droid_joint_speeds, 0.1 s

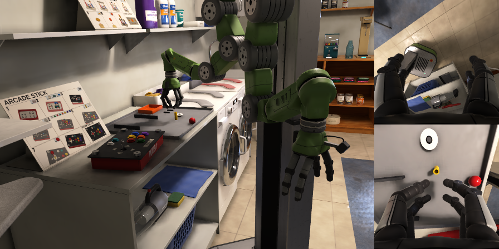R joints 65 -31 71 66 130 135 -73, 232 -517 92, 1 1 -100, -74 67 0, 26, tips 18 -21 147, 18 21 146, -18 21 147, -18 -21 147. L joints 89 -22 16 124 106 164 -140, 85 439 76, 0 0 -100, 92 39 0, 126, tips 18 74 147, 18 -74 147, -18 -74 147, -18 74 147. Torso joints 816. Base. Camera 568 1067 477, -24 -93 -29, -96 27 -5

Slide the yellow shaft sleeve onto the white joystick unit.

[0.02, 0.03, -0.03, -0.01, 0.02, -0.03, 0.00, 0.79, 0.000, 0.000, 0.000, 0.000, 0.000, 0.000, 0.000, 0.000, 0.000, 0.000, 0.000, 0.000, 0.00, 0.00, 0.00, 0.00, 0.00, 0.00, -0.01, 0.00, 0.000, 0.000, 0.000, 0.000, 0.000, 0.000, 0.000, 0.000, 0.000, 0.000, 0.000, 0.000, 0.000, 0.000, 0.000, 0.00]
